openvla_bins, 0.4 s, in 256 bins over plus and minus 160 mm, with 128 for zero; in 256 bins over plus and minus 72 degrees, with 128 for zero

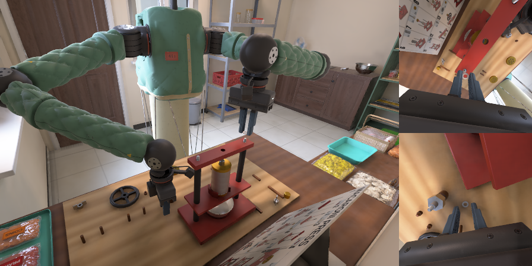R -114 242 654, -3 87 49, 43 45 -78, 26. L 135 -10 583, -3 87 48, -81 -30 50, 15. Base. Camera 571, 3 -87 -49

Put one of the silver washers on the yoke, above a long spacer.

128 128 128 128 128 128 61 128 141 135 128 128 128 29 128 128 128
